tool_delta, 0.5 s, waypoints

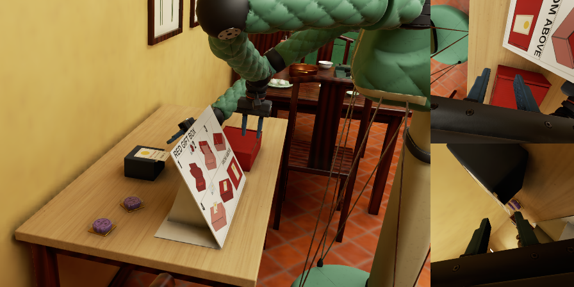R -110 599 1346, -64 31 -71, 53 84 -12, 41. L 157 522 1331, -1 100 0, -96 -1 26, 40. Base. Camera 696, 2 39 92, 100 -6 0

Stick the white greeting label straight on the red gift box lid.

R500500531500500500500 L500500500 B500500500
